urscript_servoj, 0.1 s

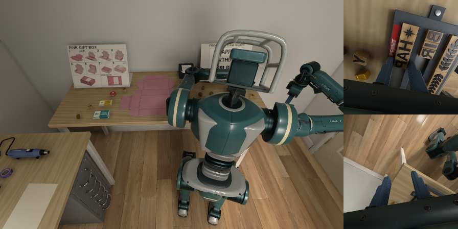R joints 120 82 -100 121 -76 104 -19, 341 -359 147, 1 0 -100, -86 50 0, 42. L joints 86 -2 -86 80 -95 94 7, 418 -96 33, 0 1 -100, -97 -26 0, 32. Torso joints 272. Base. Camera -510 112 801, 67 16 -72, 23 -97 -1
servoj([2.0954, 1.4280, -1.7502, 2.1105, -1.3289, 1.8155, -0.3368]) # right
rq_move(157) # right
servoj([1.4967, -0.0401, -1.5026, 1.4014, -1.6587, 1.6337, 0.1276]) # left
rq_move(181) # left
set_torso([0.272])
set_base([0.000, 0.000, 0.0000])

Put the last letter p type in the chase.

servoj([1.5188, -0.0327, -1.4842, 1.4109, -1.6391, 1.6551, 0.1343]) # left
set_base([0.000, 0.000, 0.0001])
